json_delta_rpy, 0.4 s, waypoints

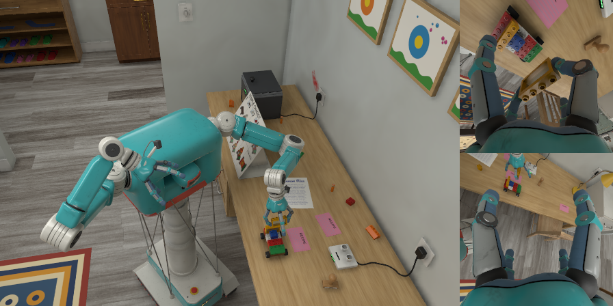R 314 -182 533, 51 55 -67, 62 -77 -16, 126, tips 0 -73 123, 72 0 123, 0 72 123, -72 0 123. L 481 197 184, 26 -5 -96, 50 86 9, 56, tips 0 37 123, 75 0 122, 0 -32 122, -75 0 121. Base. Camera 1072 -584 1412, -56 49 -67, 65 76 1

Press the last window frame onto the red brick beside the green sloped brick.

{"right": {"position": {"x": 0.9, "y": -0.3, "z": -0.6}, "ring": {"ring_x": 0.1, "ring_y": 0.0, "ring_z": 0.0}}, "left": {"position": {"x": 2.2, "y": 1.4, "z": -60.3}, "rotation": {"roll": 2.9, "pitch": 12.9, "yaw": 0.6}, "grip": 0.33, "thumb": {"thumb_x": 0.0, "thumb_y": -35.5, "thumb_z": -17.5}, "index": {"index_x": -0.3, "index_y": 0.0, "index_z": 0.1}, "middle": {"middle_x": 0.0, "middle_y": 46.7, "middle_z": -32.7}, "ring": {"ring_x": -0.1, "ring_y": 0.0, "ring_z": -0.1}}, "base": {"forward": -0.9, "left": 0.0, "turn_left": 0.0}}
